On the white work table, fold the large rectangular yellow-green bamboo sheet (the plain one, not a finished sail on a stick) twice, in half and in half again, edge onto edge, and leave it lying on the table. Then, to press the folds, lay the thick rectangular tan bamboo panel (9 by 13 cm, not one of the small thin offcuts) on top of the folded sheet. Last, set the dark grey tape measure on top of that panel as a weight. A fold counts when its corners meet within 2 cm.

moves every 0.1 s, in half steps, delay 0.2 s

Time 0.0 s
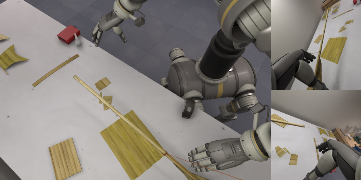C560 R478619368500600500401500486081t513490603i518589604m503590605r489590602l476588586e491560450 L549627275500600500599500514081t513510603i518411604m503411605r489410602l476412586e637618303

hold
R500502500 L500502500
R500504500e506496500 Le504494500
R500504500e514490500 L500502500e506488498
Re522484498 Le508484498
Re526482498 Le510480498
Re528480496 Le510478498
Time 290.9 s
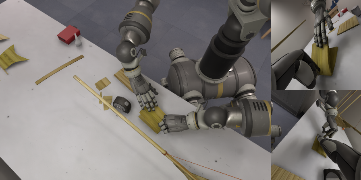C560 R507668343497600504558505419025t547587562i522621582m503628586r485622582l466604571e522606428 L528673310468595502594533496000t518463567i514458605m505464562r492467555l482468550e636609300

R492520500500500498500 Li500498500
R490528500498498498500m501500500 Li500499500
R490532500l500500499
R492532500
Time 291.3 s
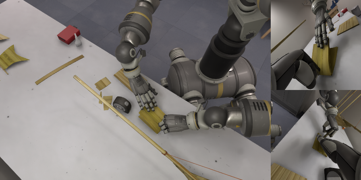C560 R506671343498600503559504419025t547587562i522621582m504629586r485622582l466603572e524607426 L528673310467595502594533496000t518463567i514457605m505464562r492467555l482468550e636609300

R496530500m499500500l500500499
R498520500l500499500 L502506498498502498500i500501500
Rm499500501l500499500 L502496498498506498500
R498504498l500502497 L504482496500512496500i500503499
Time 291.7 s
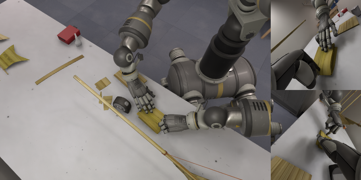C560 R505676344498600502559503419025t547587562i522621582m504629585r486622581l467602574e526608423 L528673310467595502594533496000t518463567i514457605m505464562r492467555l482468550e636608300

Rm498498502r499499501 L506470490500518496500
Rm499499502 L510478486500516496500i500503499
Rm499498502 L512500484500506494500i500501500
Rm499496504 L508520486
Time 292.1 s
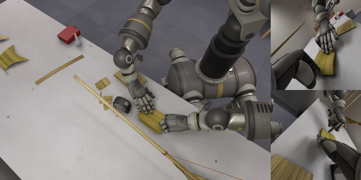C560 R505677343498600502559503420026t547587562i522621582m504631583r485622582l467601574e526608423 L529668308470595505594530485000t518463567i514460604m505464562r492467555l482468550e632596290

L502532494500500498500
Rm499495505 L496532502
Rm499496505l500499501 L496528504
Rm499496505l499501498 L496524502i500499500
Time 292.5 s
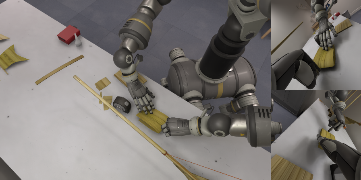C560 R505677343498600502559503420026t547587562i522621582m504630583r485621582l467602574e526608423 L530673307472596505595528485000t518463567i514460604m505464562r492467555l482468550e630597290

Rm499496505 L496522502
R502504498m500496505 L498522502i500498501
R504508492 Li499494502
R506510488
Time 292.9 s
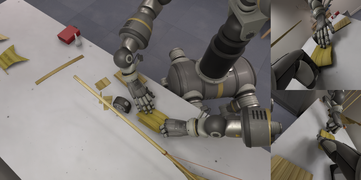C560 R505677343498600502559503419025t547587562i522621582m502629586r485621582l467601575e526608423 L529675307471596505594529485000t518464568i515465603m505464562r492467555l482468550e628599290

R510510488 Li499492503
R512510488m501499501l500502497
R512514486m501500499r501501500 Li498491503
R514516484m502502498
